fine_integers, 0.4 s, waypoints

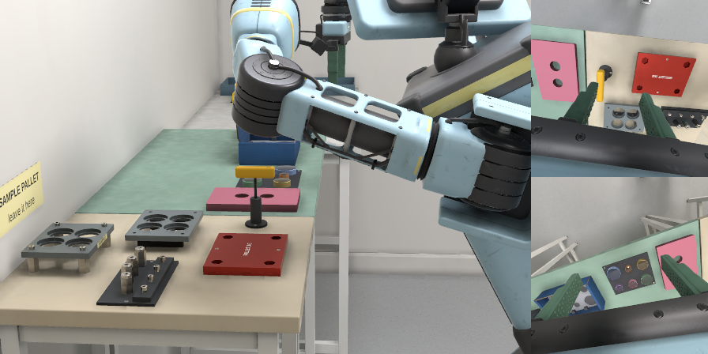R 375 -399 247, 0 0 -100, 0 100 0, 110. L 442 -41 218, 0 0 -100, 1 100 0, 59. Base. Camera 127 1398 511, 22 -94 -26, -98 -22 -2
37476,-39889,24665,1,31404,16,11000,44182,-4091,21753,142,31391,20,5855,0,0,0

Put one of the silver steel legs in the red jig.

37494,-39816,24687,0,31409,0,11000,50590,8740,18419,759,31355,-13,2454,-3,-14,-1
